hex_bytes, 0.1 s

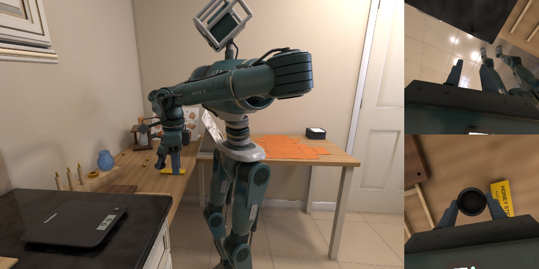R -236 446 1003, -35 94 5, 16 1 99, 58. L -86 265 570, 1 100 0, -5 0 100, 37. Base. Camera 536, -1 28 96, 100 3 0

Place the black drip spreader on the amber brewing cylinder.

8B48E87CB7FB801816879800800800800800800AA3800800800
